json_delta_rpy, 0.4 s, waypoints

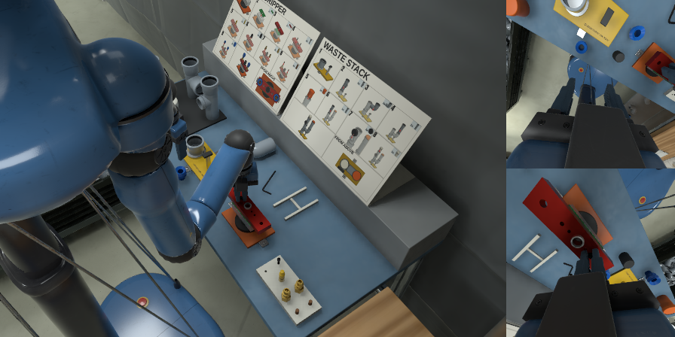R 414 -71 104, 0 0 -100, -80 60 1, 9. L 337 132 201, 0 0 -100, 18 -98 0, 57. Base. Camera -120 -689 1204, 44 47 -77, 72 -69 0

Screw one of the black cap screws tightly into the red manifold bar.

{"right": {"position": {"x": 0.6, "y": -0.5, "z": -0.2}, "rotation": {"roll": -0.3, "pitch": -0.4, "yaw": -17.0}, "grip": 0.25}, "left": {"position": {"x": 0.3, "y": -0.2, "z": -0.1}}}
